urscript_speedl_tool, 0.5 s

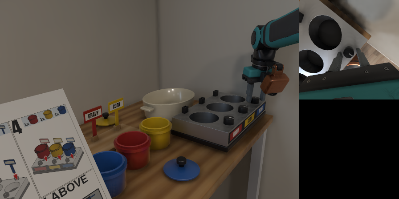R 388 290 844, -2 99 12, 99 0 14, 44. Camera 380, -1 31 95, 100 4 0

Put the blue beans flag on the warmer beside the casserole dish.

speedl(in_tool([-0.008, -0.117, -0.101, 0.02, -0.02, -0.16]), a=5)
rq_move(153)
